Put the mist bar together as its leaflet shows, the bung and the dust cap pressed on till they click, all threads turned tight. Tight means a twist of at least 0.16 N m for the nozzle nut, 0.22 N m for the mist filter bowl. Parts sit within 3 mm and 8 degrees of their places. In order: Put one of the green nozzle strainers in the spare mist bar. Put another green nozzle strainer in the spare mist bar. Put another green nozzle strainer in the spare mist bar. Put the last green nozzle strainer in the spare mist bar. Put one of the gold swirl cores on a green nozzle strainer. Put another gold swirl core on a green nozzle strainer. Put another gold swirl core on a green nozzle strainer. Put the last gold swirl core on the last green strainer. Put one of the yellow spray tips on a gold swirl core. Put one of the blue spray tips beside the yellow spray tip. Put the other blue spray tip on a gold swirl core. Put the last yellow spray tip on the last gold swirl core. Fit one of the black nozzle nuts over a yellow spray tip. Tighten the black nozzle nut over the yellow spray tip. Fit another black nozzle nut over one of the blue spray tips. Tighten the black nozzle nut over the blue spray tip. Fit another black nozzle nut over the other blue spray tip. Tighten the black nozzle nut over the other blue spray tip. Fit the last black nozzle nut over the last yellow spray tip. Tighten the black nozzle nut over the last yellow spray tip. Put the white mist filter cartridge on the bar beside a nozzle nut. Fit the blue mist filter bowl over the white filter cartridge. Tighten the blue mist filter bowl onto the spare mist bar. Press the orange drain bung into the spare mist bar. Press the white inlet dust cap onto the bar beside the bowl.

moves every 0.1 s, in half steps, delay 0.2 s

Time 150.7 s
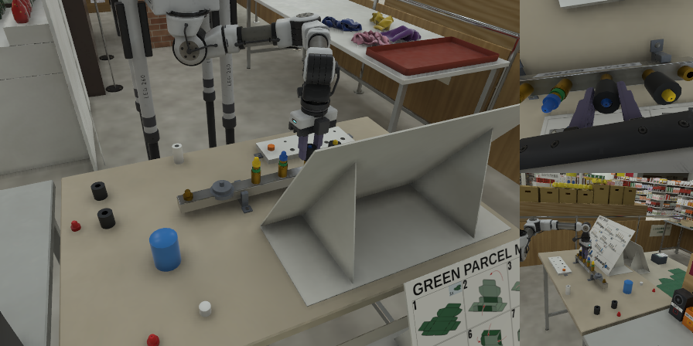C537 R534637450499600500595501530033e536585541

R500504497501620498500
R500504497501620498500
R498504496501620498500
R498504496501620498500
R498504496501620498500
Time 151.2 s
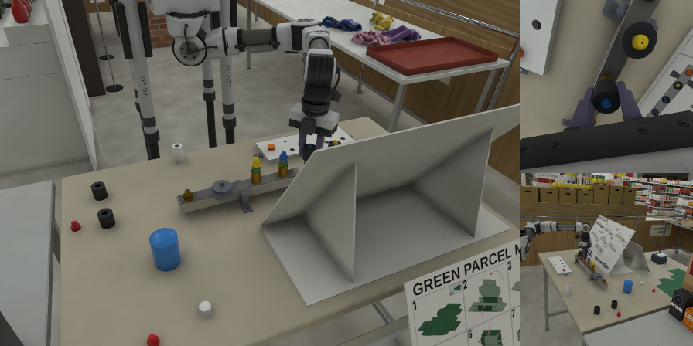C537 R534637450499600500575500434033e537587541

R498504496501620498500e501514496
R498504496501620498500
R497504497501620498500
R497504497501620498500
R497504497501620498500
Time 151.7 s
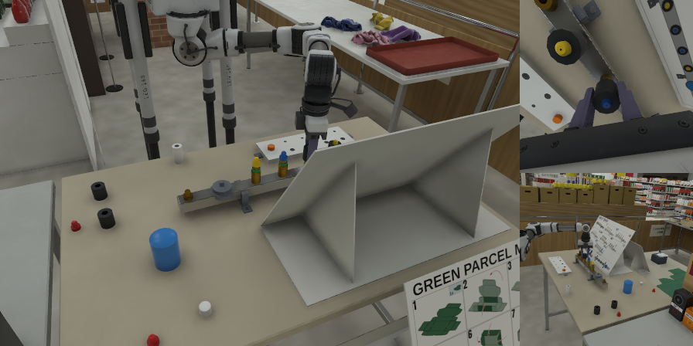C537 R534637450499600500483500401033e537590540

R497504497501620498500
R497504497501620498500
R497504497501612498511
R497504497501574498500
R497504497500524500500
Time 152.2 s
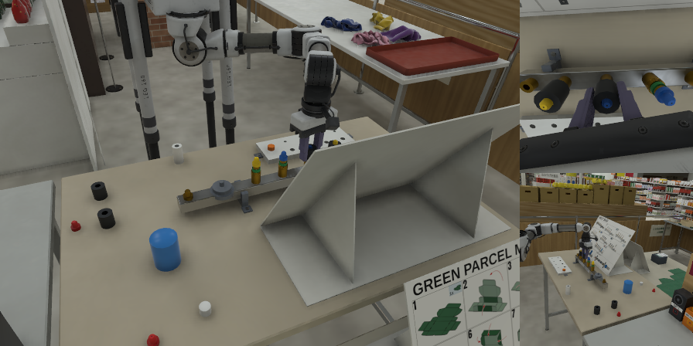C537 R534637450499600500404499471033e537591540

R497504500498462499500e500504500
R499502502500414497500
R500498503501388498500
R500498500500382500500
R500500500500382500500
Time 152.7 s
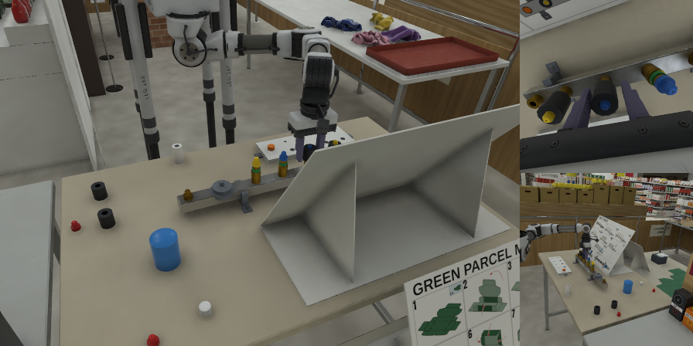C537 R533638450500600500414500448044e537591540

R500500500498382499500e500496503
R500500500498382499500
R500500500497380500500
R500500500499380502500
R502500501500382500500
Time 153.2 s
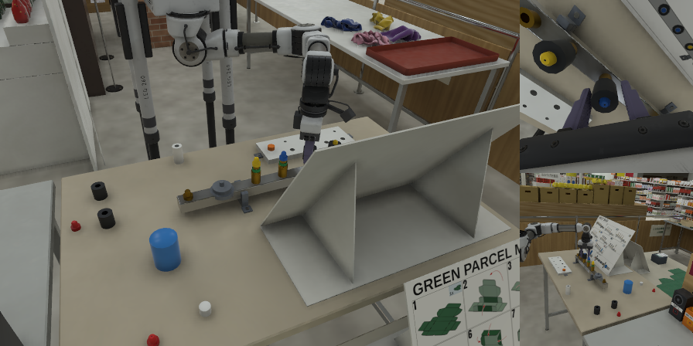C537 R533638450500600500500500400044e537589540

R500500500500382500500
R500500500500382500500
R500500500497382500500e500496500
R500500500498382499500
R500500500498380499500
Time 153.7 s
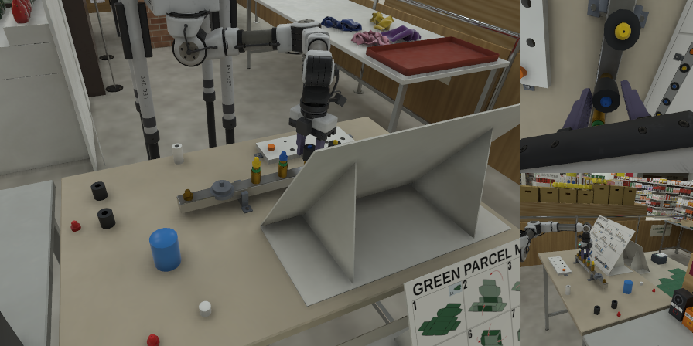C537 R533638450500600500586500448044e536586540

R500500500500380500500
R500500500499382502500
R500500500499382502500
R500500500498382499500
R500500500500380500500
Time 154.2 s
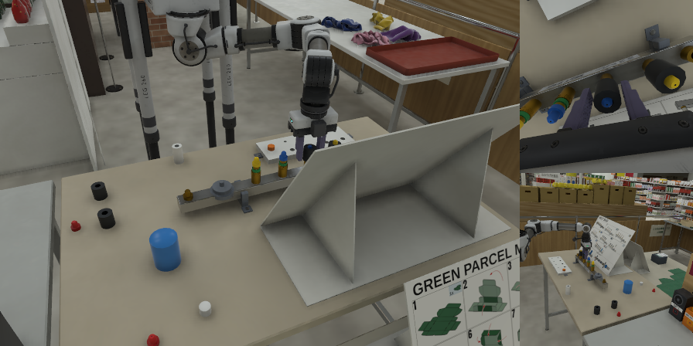C537 R533638450499600500583501555044e536584541

R500500500500382500500
R500500500500382500500
R500500500498382499500e497486500
R500500500498380499500
R502500501500380500500
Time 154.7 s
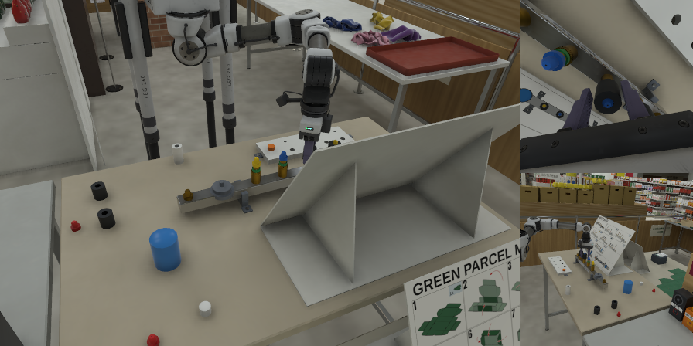C537 R533638450500600500506500600044e535579541

R502500501500382500500
R500500500500382500500
R500500500498390499500
R500500500500426500500
R500500500
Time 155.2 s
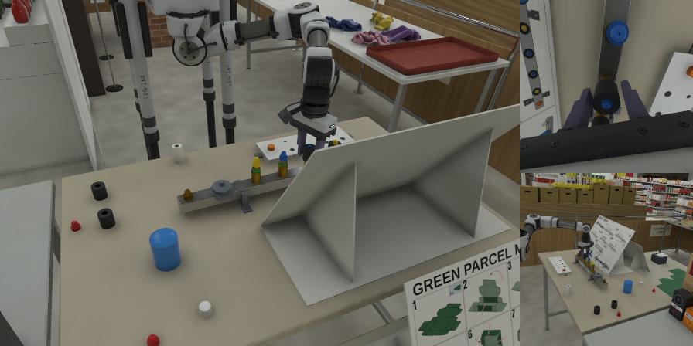C537 R533638450500600500418500557044e534574541

hold
R500500500500500500481
hold
hold
hold
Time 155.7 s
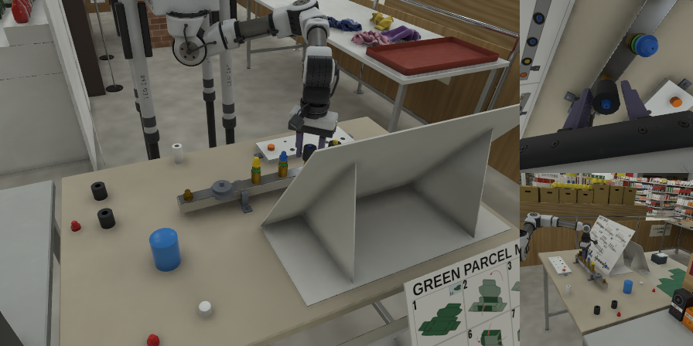C537 R533638450500600500407500536044e534573540

hold
hold
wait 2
R497500500500546500500e505516504
R497500500500592500500
R498500499500618500500
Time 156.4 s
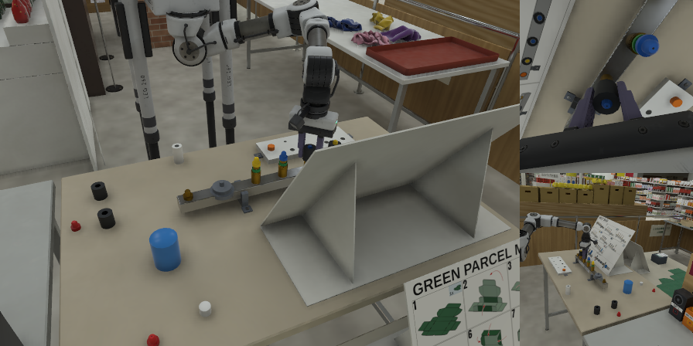C537 R534638450500600500411500545033e534574541

R500500500502620501500
R500500500502620501500
R500500500502620501500
R498500499502620501500
R498500499502620501500
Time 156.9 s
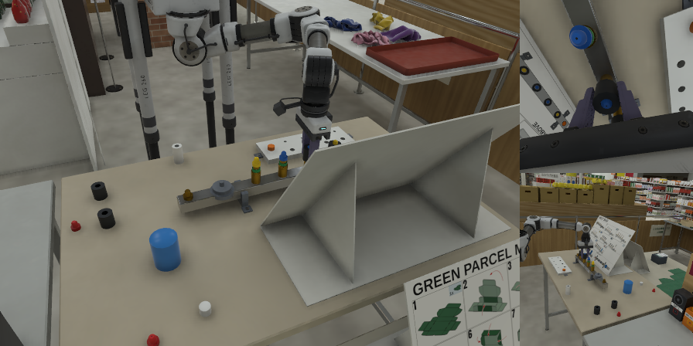C537 R533638450500600500492500600033e535579541

R498500499503618500500e504522495
R500500497503618500500
R500500497503620500500
R500500497501620498500
R500500497501620498500
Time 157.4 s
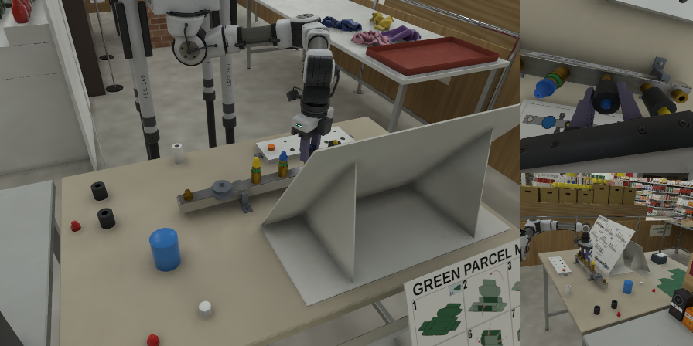C537 R534638450500600500581501558033e536584541

R498500496501620498500
R498500496501620498500
R498500496501620498500
R498500496501620498500
R498500496501620498500e501514493
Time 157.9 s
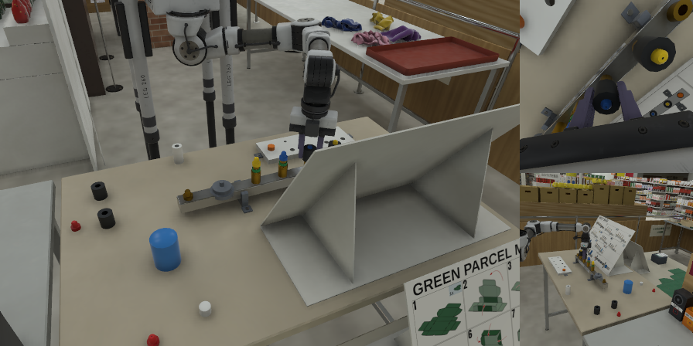C537 R534638450499600500592500460033e537587541

R497500497501618498500
R497500497501618498500
R497500497501620498500
R497500497501620498500
R497500497501620498500
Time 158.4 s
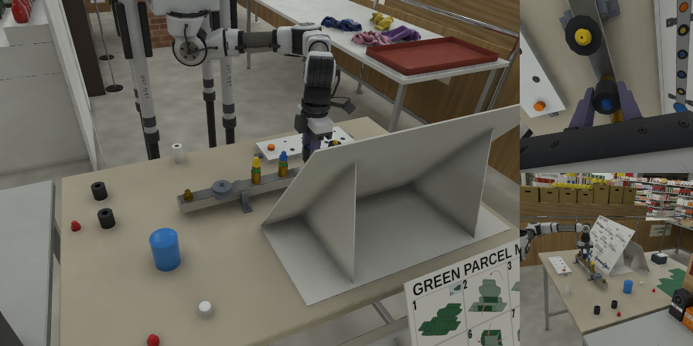C537 R534638450499600500514500401033e537590541

R497500497501620498500
R496500499501620498500
R496500499501620498500e501512496
R496500499501620498500
R496500499501612498511
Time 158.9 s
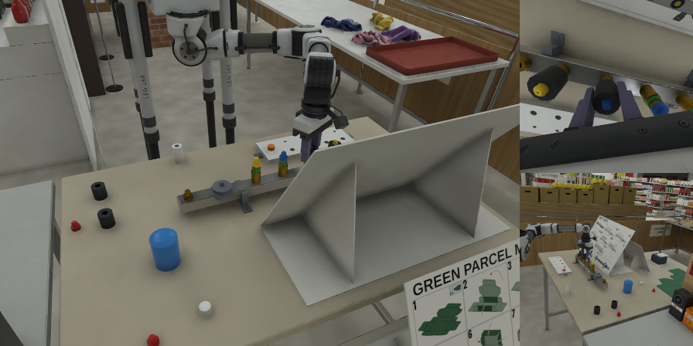C537 R534638450499600500422499437033e537592540

R497500500501572498500
R497500500501522498500
R497500500500460497500
R500500500498414499500
R500500500498388499500
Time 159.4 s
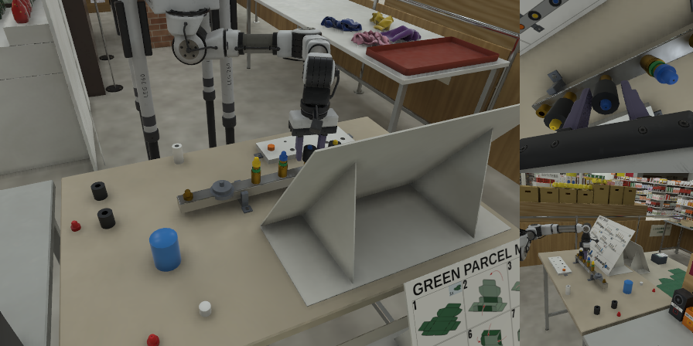C537 R533638450500600500406500467044e537592540

R500500500500382500500
R500500500500382500500
R501500498499380502500
R500500500498380499500
R500500500500382500500
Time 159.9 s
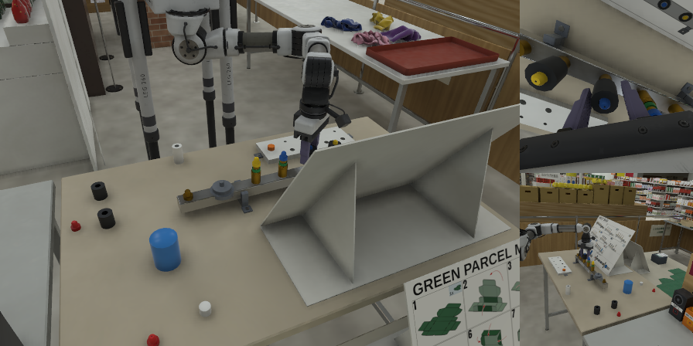C537 R533638450500600500469500405044e537590540

R500500500500382500500
R500500500497382500500e499496502
R500500500498382499500
R500498500500382500500
R500498500500380500500
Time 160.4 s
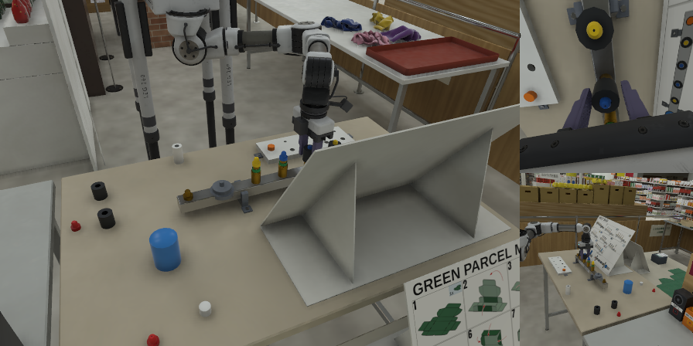C537 R533639450500600500565500424044e537588540

R500500500497380500500
R502500501498382499500e500494503
R500500500500382500500
R500502500500382500500
R500502500498380499500
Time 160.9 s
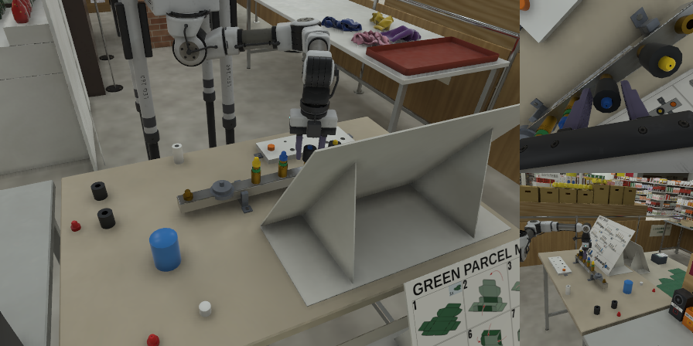C537 R533638450500600500599500517044e536586540

R500500500498380499500
R500498500498382499500
R500500500499382502500
R500500500499382502500
R500500500500382500500
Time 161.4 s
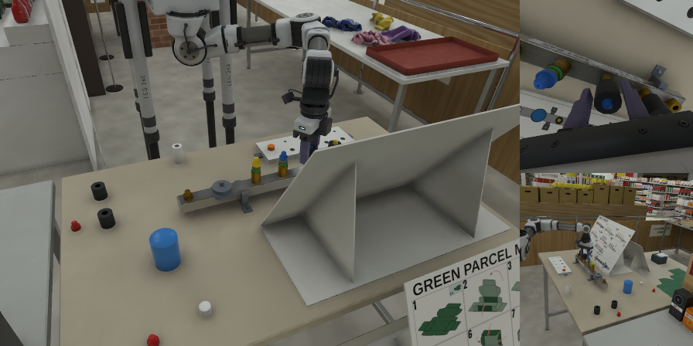C537 R533638450500600500536500593044e536582541

R500498500500382500500
R500500500498380499500e497486500
R502500501498380499500
R499500502500382500500
R500500500500390500500
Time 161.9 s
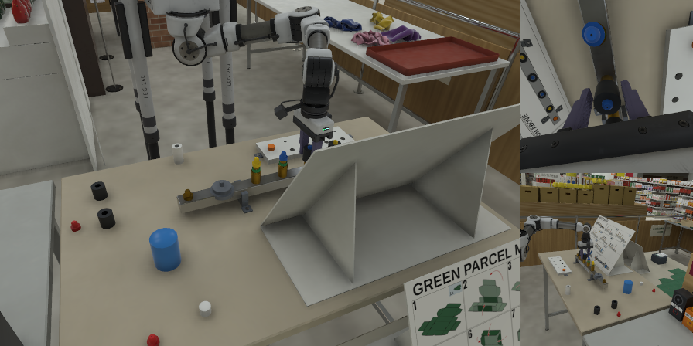C537 R533638450500600500439500579044e535578541

R500500500500426500500
hold
hold
R500500500500500500481
hold
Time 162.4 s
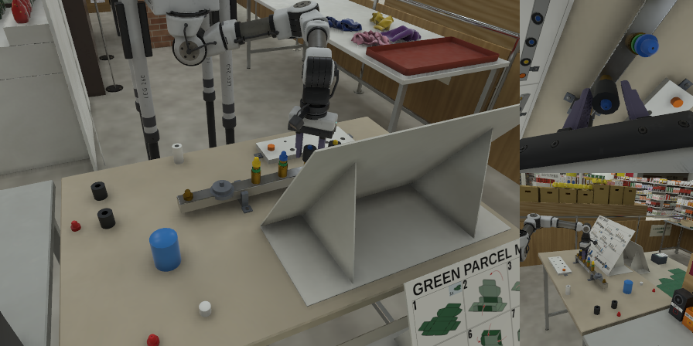C537 R533638450500600500407500537044e534575541

hold
hold
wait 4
R498500499500546500500
R498500499500592500500
R498500499502618501500
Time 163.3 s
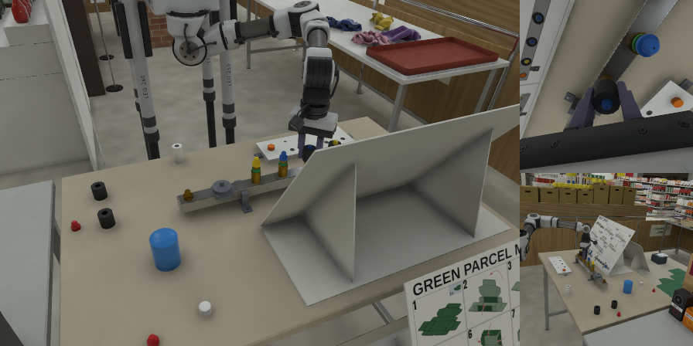C537 R534638450500600500408500538033e534575541

R498500499502620501500e506526500
R498500499502620501500
R498500499502620501500
R498500499502620501500
R498500499502620501500
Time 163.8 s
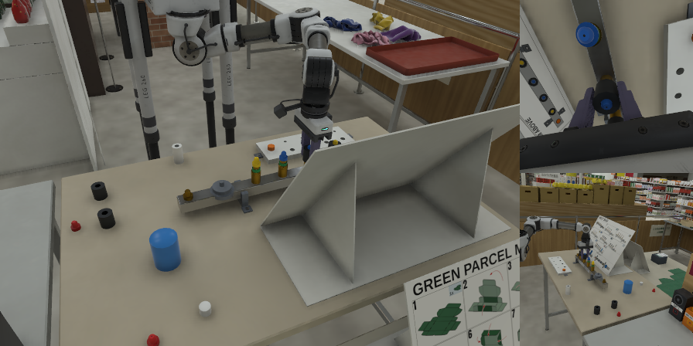C537 R533638450500600500482500598033e536580541

R498500499503620500500
R500500497501620498500
R500500497501618498500
R500500497501618498500e502520494
R500500497501620498500
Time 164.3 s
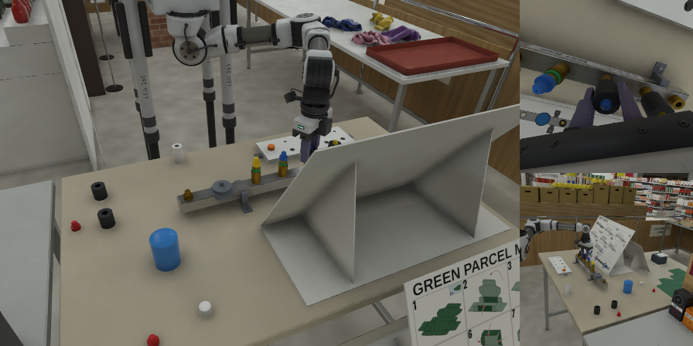C537 R534638450500600500575501566033e536584541

R498500496501620498500
R498500496501620498500
R498500496501620498500
R498500496501620498500
R497500497500620500500
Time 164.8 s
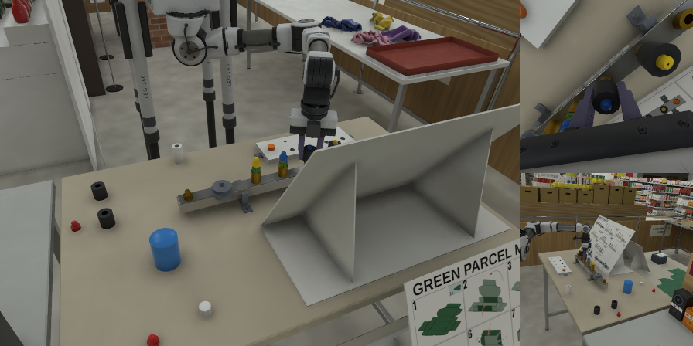C537 R534639450500600500595500469033e537588541

R497500497500620500500
R497500497501620498500
R497500497501620498500
R497500497501620498500e501516496
R497500497501620498500
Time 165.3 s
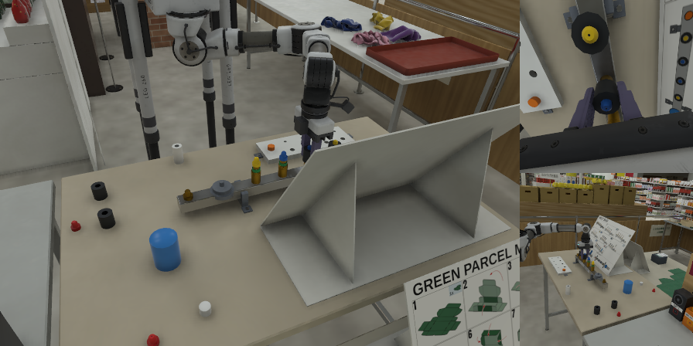C537 R534639450500600500513500401033e537589541

R497500497501620498500
R496500499501620498500
R496500499501620498500
R496500499501620498500
R496500499501612498511
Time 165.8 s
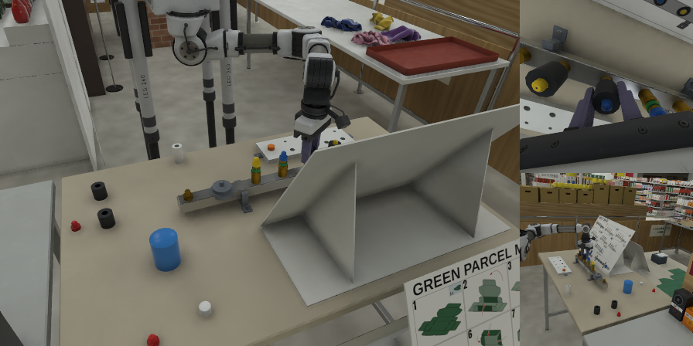C537 R534639450499600499428499430033e537592540

R497500500501572498500
R497500500501524498500
R498500499501466498500
R501500498501426498500
R501500498500404500500e500502500
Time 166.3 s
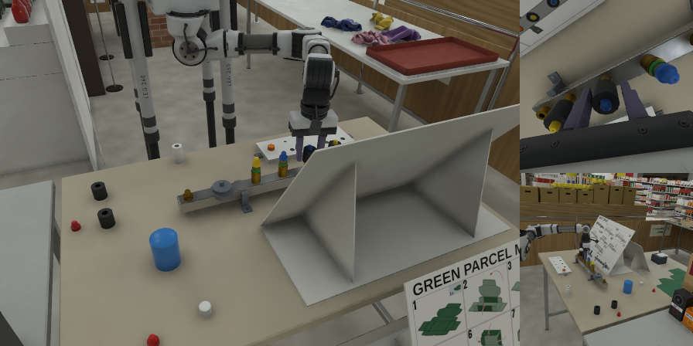C537 R533639450500600500401500483044e537592540

R500498500498400499500
R500500500498400499500
R500500500500400500500
R500500500500400500500
R500500500500400500500
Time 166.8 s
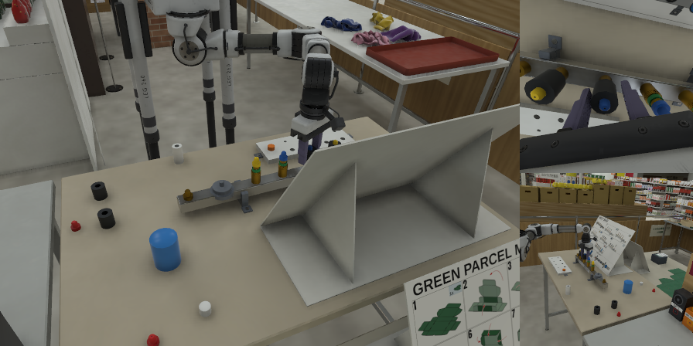C537 R533639449500600500445500416044e537591540

R500500500498400499500
R500500500497398500500
R500500500499398502500
R499500502499406502500
R500500500500440500500
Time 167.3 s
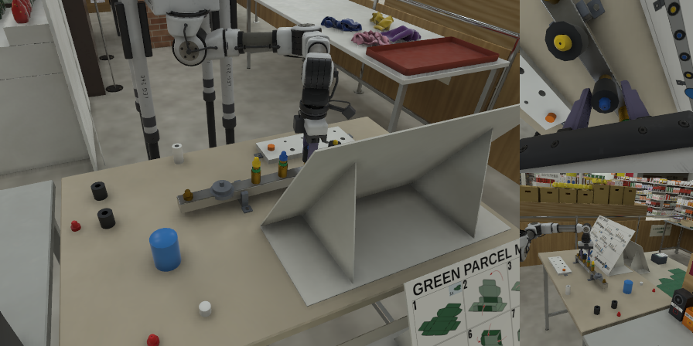C537 R533639449500600500529500404044e537589540

R500500500500474500500
hold
R500500500500500500480
hold
hold
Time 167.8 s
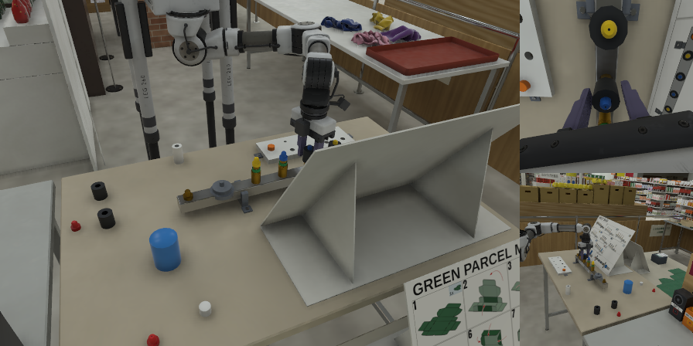C537 R533639450500600500561500421044e537589540

hold
hold
hold
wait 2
R500500500500538500500
R500500500500574500500
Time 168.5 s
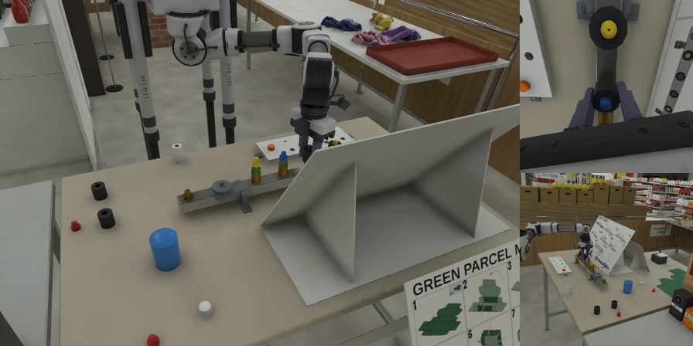C537 R533639450500600500561500421033e537589540

R500500500500594500500
R501500498500594500500e501516498
R501500498500596500500
R501500498500596500500
R501500498501596498500
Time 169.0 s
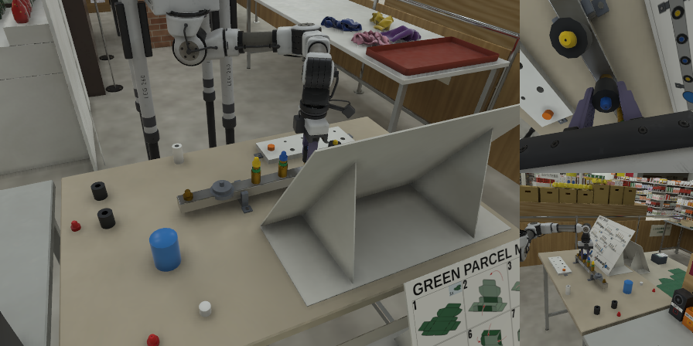C537 R533639450500600500492500400033e537591541

R501500498501594498500
R501500496501586498500
R501500496501574498500
R501500496501546498500
R501500496501520498500
